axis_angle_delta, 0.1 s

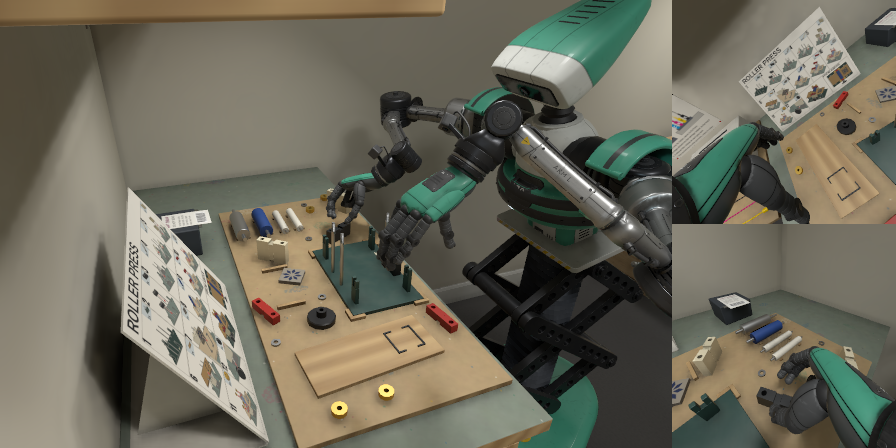R 514 -206 874, 49 25 -84, 44 -90 0, 37, tips 15 21 124, 24 73 125, 6 73 125, -10 40 66, -21 39 60. L 558 237 1040, 0 0 -100, -100 0 0, 96, tips 15 12 123, 21 -106 124, 4 -106 125, -12 -107 122, -28 -104 102. Base. Camera 898 767 1415, -31 -82 -47, -94 35 1

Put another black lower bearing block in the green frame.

right position: 0.1 0.1 -0.8; gripper: 3.8; thumb: 0.0 0.0 0.0; index: 0.0 0.0 0.0; ring: 0.0 0.0 0.0; little: -0.1 0.0 0.0
left position: 0.0 0.0 0.0
base: 0.0 0.0 0.0
